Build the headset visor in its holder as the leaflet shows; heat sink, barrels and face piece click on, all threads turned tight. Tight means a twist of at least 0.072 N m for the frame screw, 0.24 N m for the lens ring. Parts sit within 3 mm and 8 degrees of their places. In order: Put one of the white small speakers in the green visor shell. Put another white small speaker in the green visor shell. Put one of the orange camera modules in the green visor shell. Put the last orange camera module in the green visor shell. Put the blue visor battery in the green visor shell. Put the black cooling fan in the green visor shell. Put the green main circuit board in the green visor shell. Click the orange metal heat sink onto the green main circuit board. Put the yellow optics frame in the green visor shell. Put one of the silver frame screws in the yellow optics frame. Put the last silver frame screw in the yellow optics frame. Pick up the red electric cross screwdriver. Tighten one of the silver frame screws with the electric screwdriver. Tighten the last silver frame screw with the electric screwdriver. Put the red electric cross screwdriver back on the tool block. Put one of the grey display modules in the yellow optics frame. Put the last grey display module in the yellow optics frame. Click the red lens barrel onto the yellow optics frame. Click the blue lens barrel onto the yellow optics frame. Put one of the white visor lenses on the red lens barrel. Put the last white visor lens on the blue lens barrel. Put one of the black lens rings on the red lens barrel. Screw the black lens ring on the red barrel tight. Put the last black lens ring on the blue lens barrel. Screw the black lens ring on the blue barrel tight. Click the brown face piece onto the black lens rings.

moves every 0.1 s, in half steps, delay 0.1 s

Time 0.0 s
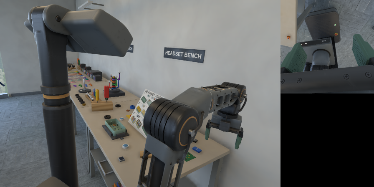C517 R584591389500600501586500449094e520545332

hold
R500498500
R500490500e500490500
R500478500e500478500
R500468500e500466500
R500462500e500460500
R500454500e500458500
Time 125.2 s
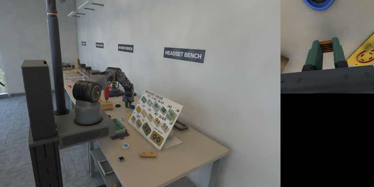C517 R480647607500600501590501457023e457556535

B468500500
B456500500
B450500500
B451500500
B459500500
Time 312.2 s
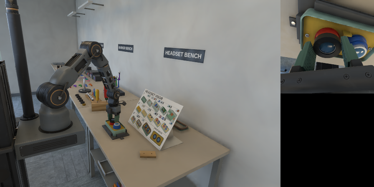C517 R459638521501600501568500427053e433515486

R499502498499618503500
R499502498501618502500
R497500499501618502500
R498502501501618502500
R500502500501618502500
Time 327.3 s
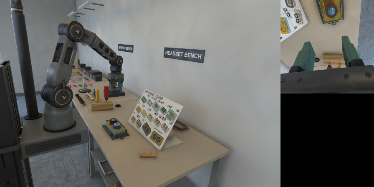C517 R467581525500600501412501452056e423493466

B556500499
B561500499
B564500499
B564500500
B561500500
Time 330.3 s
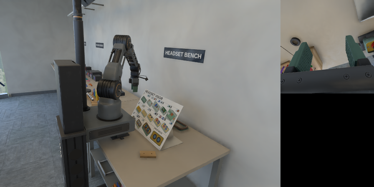C517 R489603592500600500537500407069e472507526

R434558575503410501500
R434558575503410501500
R433558574501412502500
R431560574500412500500
R434558575501412502500
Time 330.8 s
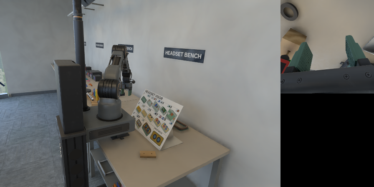C517 R470620613500600500594500466069e464525543

R433560574501414502500
R442562565503424501500
R454562553503438501500
R474558530502464499500
R492548511
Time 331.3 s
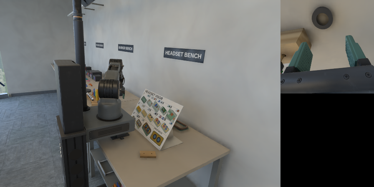C517 R455636629499600500594501535069e458549554

R501526502
R503508501501500502500
hold
hold
R500500500
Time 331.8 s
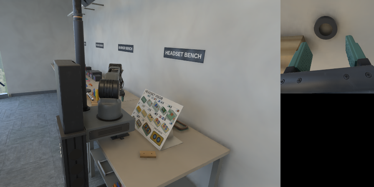C517 R454641630499600501593501537069e458552554

hold
R500504500
R499518498
R500534496
R500542496
R499540498
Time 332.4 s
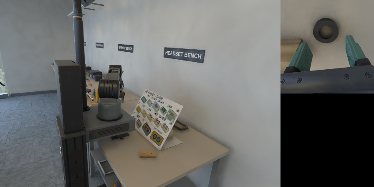C517 R454647629499600500593501537069e458555555

R500536500
R500528500
R500516500
hold
hold
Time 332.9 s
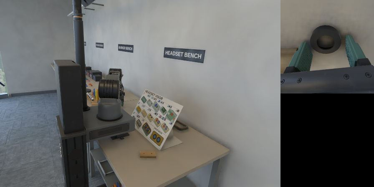C517 R454654629499600501593501537069e458561555

hold
R500500500500500500478
hold
hold
hold
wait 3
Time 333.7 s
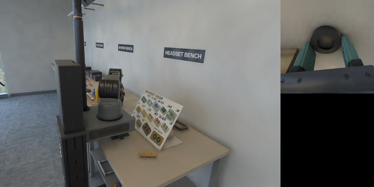C517 R454654629499600501593501537053e458561555

hold
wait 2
R502470499
R501438497
R499412498
R500398500
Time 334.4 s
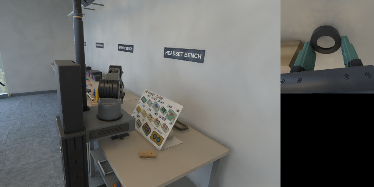C517 R454642629499600501593501537053e458552554

R500388500
R501388497
R500388500
R500390500
R500390500
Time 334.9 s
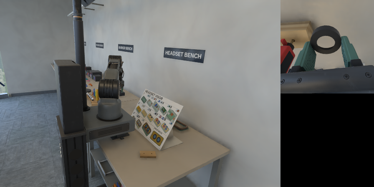C517 R454611629499600501593501537053e458534548

R500394500
R500414500
R500440500
R500470500500502500500
hold
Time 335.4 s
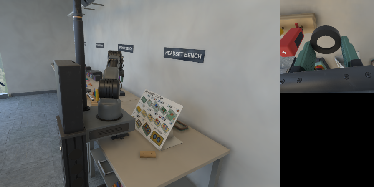C517 R454591629499600501593501536053e458528545

hold
hold
hold
B499500500
B493500500
B481500500
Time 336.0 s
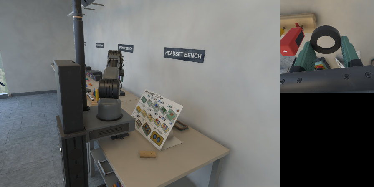C517 R454592629499600501593501536053e457528544

B467500500
B455500500
B447500500
B442500500
B440500500
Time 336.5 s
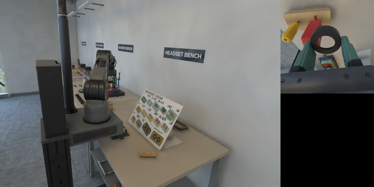C517 R435591618499600501593501536053e441528535

B441500500
B446500501
B455500501
B466500500
B479500500
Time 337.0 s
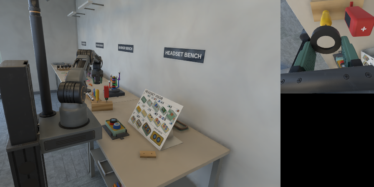C517 R408591602499600501593500536053e412528518

hold
hold
hold
hold
R500496496
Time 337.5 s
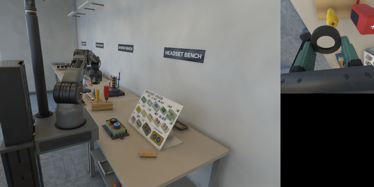C517 R406591601499600501593501536053e410528517

R510486489500496500500
R519478474500490500500
R536496445500478500500
R553526420497468499500
R562540407496464497500
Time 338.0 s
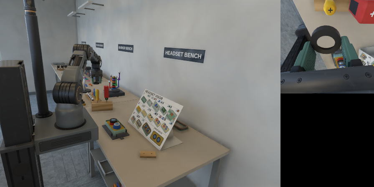C517 R414592590499600500586501550053e414516509

R563540404496462497500
R563542404497462499500
R562542407497464499500
R562542407496464497500
R562540407496464497500
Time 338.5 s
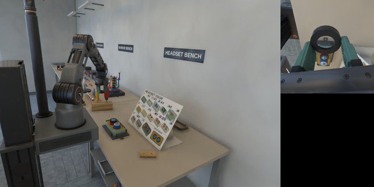C517 R432603564501600499563500577053e420505496

R562540407497464499500
R562540407499462498500
R562542407498462496500
R563540409498464496500
R563540409499464498500
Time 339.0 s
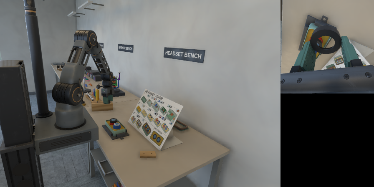C517 R449614539504600499533500594053e427500487

R563540409499462498500
R562540407498462496500
R561540409498464496500
R558542416499466498500
R552544427499470498500
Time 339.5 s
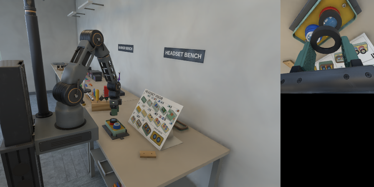C517 R466626514506600500499500600053e439501482

R532546456501482497500
R512544483499492498500
R502526499
R501508502500500500500
hold
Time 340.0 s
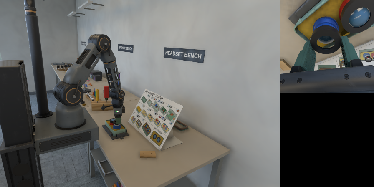C517 R470634508507600501490500599053e446505484

hold
hold
R497508499500502500500
R497516499500504500500
R499514498
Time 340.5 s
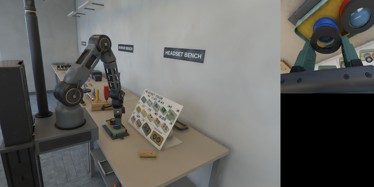C517 R470636507507600501491500600053e447506485

R500508500
R502504499
hold
R502504499500500504500
R500504500500500509500
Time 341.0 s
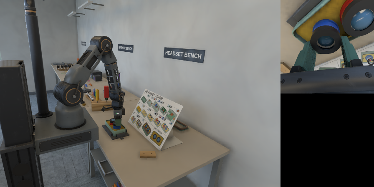C517 R470638507505600501492500600053e448508486

R501504502500500509500
R501504502499500507500
hold
R500502500
hold
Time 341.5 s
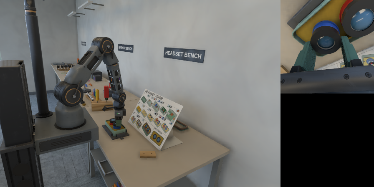C517 R471638508500600501492499600053e449509486

hold
R499500498500516500500
R500500496500538500500
R498500492500572500500
R496500491500602500500
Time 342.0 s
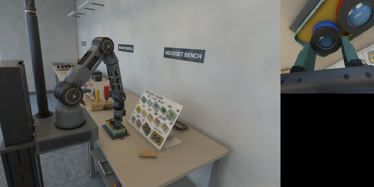C517 R470638507500600501522499598053e450508486

R493500490500616500500
R491500491501618502500
R490500493501616502500
R489500494500616500500
R488500497500618500500
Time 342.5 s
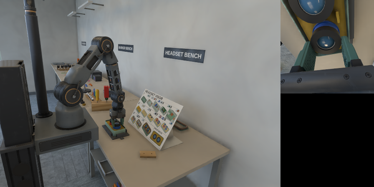C517 R468638504501600501597499524053e449508485

R487500501501616502500
R490500502503600501500
R493500503502580499500
R495500503501546502500
hold
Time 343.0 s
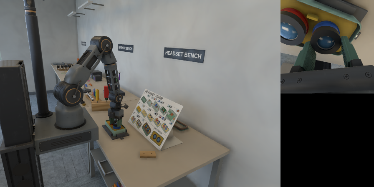C517 R466638505501600501584500446053e448507486

R500500500500502500500
hold
hold
R500500500500500500510
R500500500500500500504
hold
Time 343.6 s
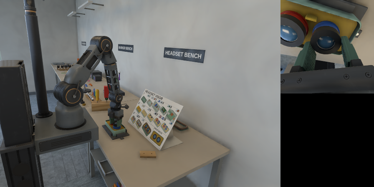C517 R466638505501600501583500445053e448507486

hold
hold
hold
R500500500500492500500
R504500498500450500500
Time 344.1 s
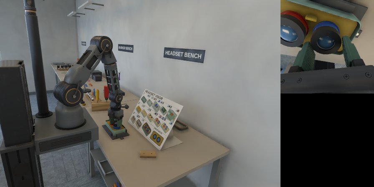C517 R466638505501600501585500447057e448507486

R509500496500406500500
R514500496500388500500
R513500500499382498500
R512500503499380498500
R511498506499382498500
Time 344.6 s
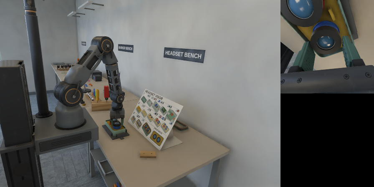C517 R469638505500600501590499544057e449508485

R511498508499382498500
R507500510497382499500
R503500512498382501500
R503500512500392500490
R501500506500434500500
